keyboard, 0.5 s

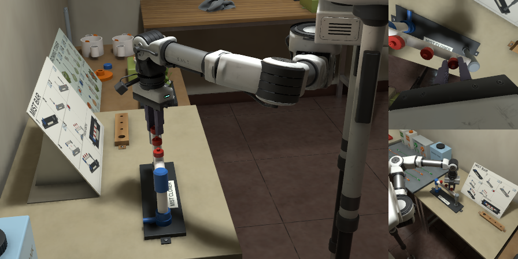R -119 623 1252, 0 100 0, -68 0 74, 24. Base. Camera 803, -1 45 89, 100 3 0

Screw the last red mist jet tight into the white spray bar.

> s1 e59 x3
